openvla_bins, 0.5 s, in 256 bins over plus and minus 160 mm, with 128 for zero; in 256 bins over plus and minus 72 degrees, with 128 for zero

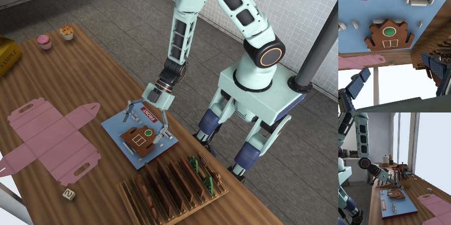R -114 72 931, -50 86 12, 81 51 -29, 138. Base. Camera 1690, 0 -62 -78

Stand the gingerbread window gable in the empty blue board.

130 138 147 117 136 139 255 128 128 128
